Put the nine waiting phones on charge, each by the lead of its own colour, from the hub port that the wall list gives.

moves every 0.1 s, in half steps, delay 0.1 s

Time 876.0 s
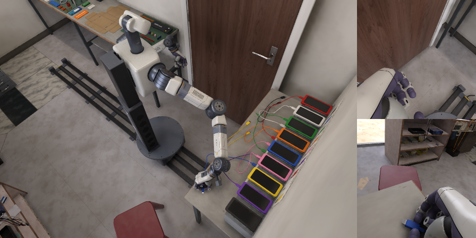C557 R502833344498593462400500506004t517529606i519553608m506543575r490540566l478539560e528774442 L472817574486574434419453465014t517474606i517433608m507457574r490460566l479461560e386810605

Rt501508497i501496496r500500497l501500497
Ri501494496m500500497l501500497
R500500500m500500497r500500497l501500497
R500496500m500500497r500500497
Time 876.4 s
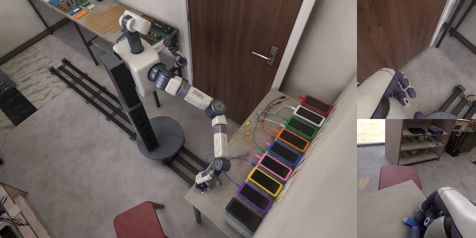C557 R502833344498593462400500506002t518533606i519556608m506543571r490540563l479539557e528774442 L473817574486574434419453465014t517474606i517433608m507457574r490460566l479461560e386810605

R500488500m500500497r500500497l500500498
R500478500t499501498i501494497m500500497r500500497l500500498
R500470500t499499499i501496498m500500497l500500498
R500462500m500500497r499501498l500501498e510480503
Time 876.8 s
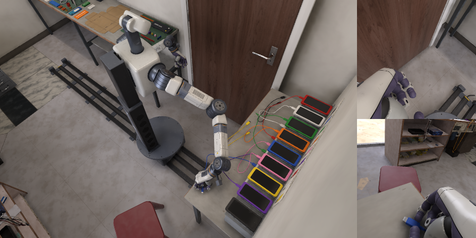C557 R502830344498593463400500506002t518533606i519556608m507544567r491540560l479539554e528773443 L473817574486574434419453465014t517474606i517433608m507457574r490460566l479461560e386810605

R500466500m500501498e510480503
R500482500t500502499i501495498
Rr500502499l500501500
hold
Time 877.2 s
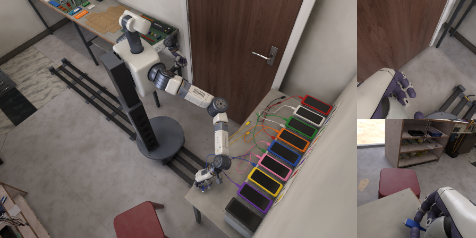C557 R502825344498593463400500506003t518532606i519555608m507544565r490541558l479541552e530770443 L473817574486574434419453465014t517474606i517433608m507457574r490460566l479461560e386810605

hold
R504460505500498500500
R509422512500494500500
R513398517500494500500
